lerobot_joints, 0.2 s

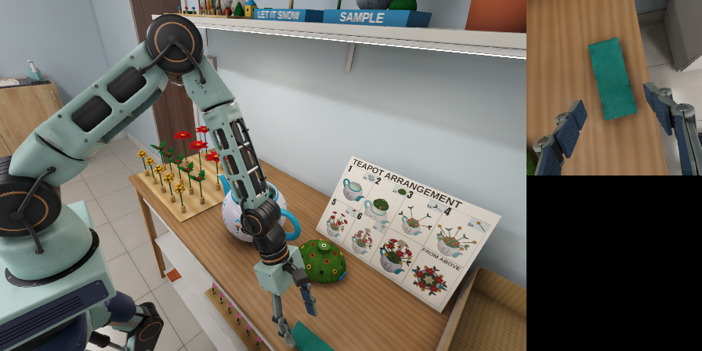R joints 2 50 -32 118 48 1 11, 413 -335 65, 9 -46 -88, -98 -17 -1, 80. Torso joints 385. Base. Camera 136 -513 666, 54 65 -53, 78 -62 4
{"j1.pos": 2.4, "j2.pos": 49.9, "j3.pos": -32.2, "j4.pos": 118.5, "j5.pos": 48.0, "j6.pos": 0.7, "j7.pos": 11.2, "grip.pos": 58, "t1.pos": 385.5, "forward.pos": 0.0, "left.pos": 0.0, "turn_left.pos": 0.0}

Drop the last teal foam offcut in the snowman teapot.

{"j1.pos": 4.0, "j2.pos": 50.7, "j3.pos": -30.4, "j4.pos": 118.0, "j5.pos": 47.8, "j6.pos": -0.5, "j7.pos": 11.0, "grip.pos": 58, "t1.pos": 385.4, "forward.pos": 0.0, "left.pos": -0.2, "turn_left.pos": 0.0}
